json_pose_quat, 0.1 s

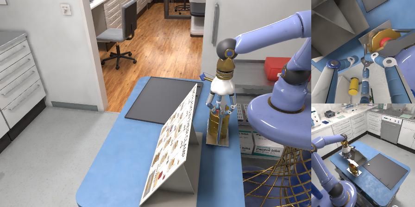R 377 257 196, -1 0 -100, -88 -48 0, 30, tips 0 -21 147, 20 1 145, -19 20 147. Base. Camera 438 1064 779, 19 -80 -57, -98 -21 -4
{"arm": {"position": [0.377, 0.257, 0.196], "rotation": [0.000, 0.859, -0.512, -0.003], "gripper": 0.030, "thumb": [0.000, -0.021, 0.147], "index": [0.020, 0.001, 0.145], "middle": [-0.019, 0.020, 0.147]}, "base": [0.000, 0.000, 0.000]}

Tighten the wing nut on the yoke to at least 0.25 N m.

{"arm": {"position": [0.375, 0.257, 0.195], "rotation": [-0.001, 0.891, -0.454, 0.000], "gripper": 0.038, "thumb": [0.000, -0.023, 0.147], "index": [0.018, 0.040, 0.145], "middle": [-0.011, -0.013, 0.136]}}
